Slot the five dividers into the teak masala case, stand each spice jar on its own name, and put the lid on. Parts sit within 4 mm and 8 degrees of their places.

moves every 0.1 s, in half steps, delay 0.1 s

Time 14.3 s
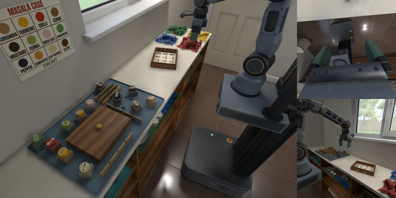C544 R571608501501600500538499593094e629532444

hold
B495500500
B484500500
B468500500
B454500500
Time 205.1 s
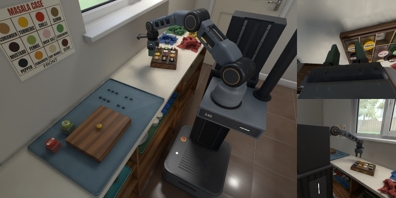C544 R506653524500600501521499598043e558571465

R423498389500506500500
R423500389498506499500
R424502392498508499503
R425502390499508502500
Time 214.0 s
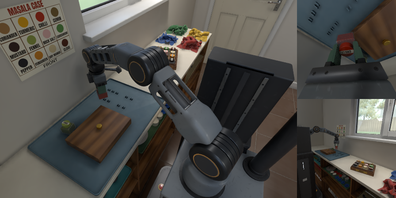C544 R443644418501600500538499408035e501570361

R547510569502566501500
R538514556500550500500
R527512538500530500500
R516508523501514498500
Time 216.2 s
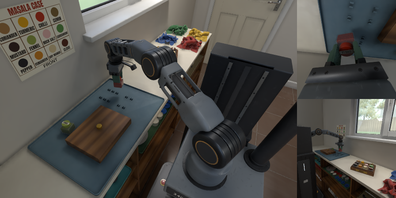C544 R460647444501600500484500401035e510578378

B448500499
B442500499
B437500499
B433500498
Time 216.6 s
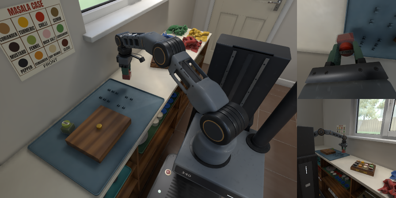C544 R471647464500600500484500401035e520578396

B430500498
B428500498
B426500499
B425500499
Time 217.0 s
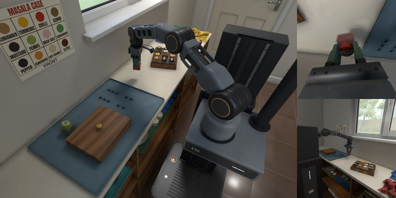C544 R487647494500600500484500401035e537578429

B426500499
B428500498
B430500498
B432500499
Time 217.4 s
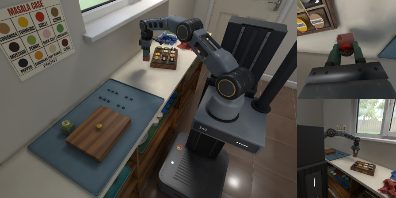C544 R500647518500600500483500401035e548578449

B436500499
B441500499
B447500499
B453500499
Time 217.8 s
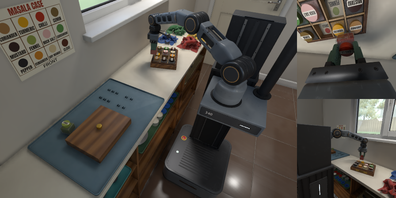C544 R513647542500600500483500401035e561578473

B460500499
B468500500
B475500500
B483500500
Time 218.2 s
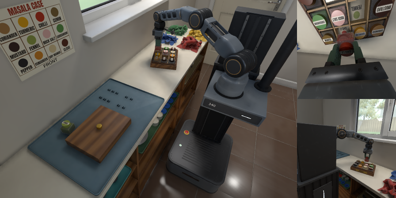C544 R521647556500600500483500401035e570578489

B491500500
hold
hold
hold
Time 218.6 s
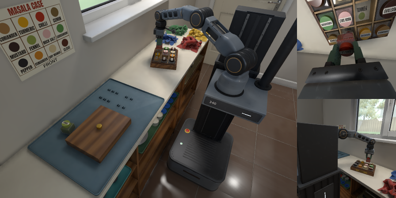C544 R522647559500600500483500402035e572578493

hold
R499506496
R496514493
R496526493501500498500
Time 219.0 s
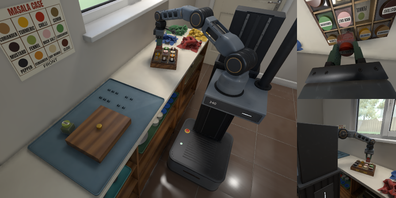C544 R522648558500600500483500402035e572578493

R496536493
R497542495
R499540498
R500540500
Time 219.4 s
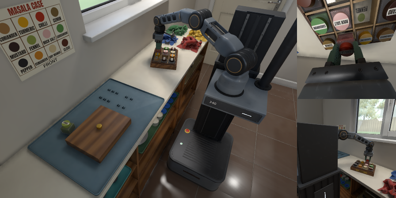C544 R521656557501600500483500401035e570580493

R500540500
R500534500
R500522500
R500510500
